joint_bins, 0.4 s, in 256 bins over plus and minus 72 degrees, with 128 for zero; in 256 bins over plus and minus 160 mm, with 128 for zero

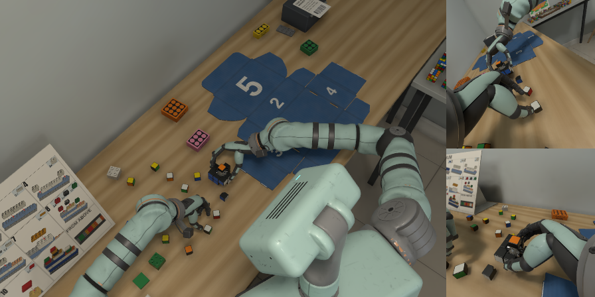R joints 57 55 -56 101 95 -36 46, 522 -60 54, -26 65 -71, 93 38 0, 51, tips 12 6 104, 20 69 106, 5 69 106. L joints 52 52 -48 119 94 -68 35, 415 56 51, -28 -20 -94, -57 82 0, 18, tips 13 -18 105, 13 -61 106, 5 -36 62. Torso joints 184. Base. Camera -49 246 1185, 47 -26 -84, -49 -87 -1

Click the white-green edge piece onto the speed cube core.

123 127 126 135 110 132 140 110 131 148 114 127 117 124 127 118 123 121 125 125 127 119 132 125 29 128 123 128 128 134 128 128 128 128 128 128 128 128
